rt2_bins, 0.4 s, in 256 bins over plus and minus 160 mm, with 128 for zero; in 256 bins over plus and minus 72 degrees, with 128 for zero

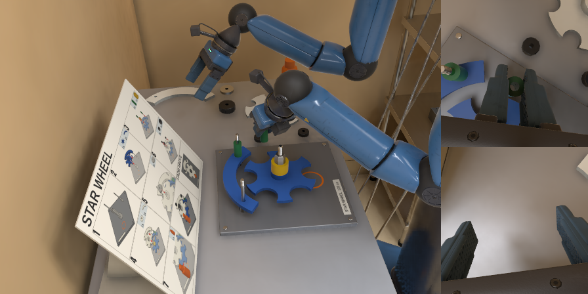R 531 -277 966, 62 16 -77, 24 -97 0, 89. L 369 -82 951, 20 -52 -83, -93 -37 1, 18. Base. Camera 473 755 1611, 0 -76 -65, -100 5 -7

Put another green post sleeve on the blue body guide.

0 128 128 128 128 128 128 14 149 198 153 127 127 150 255 128 128 128
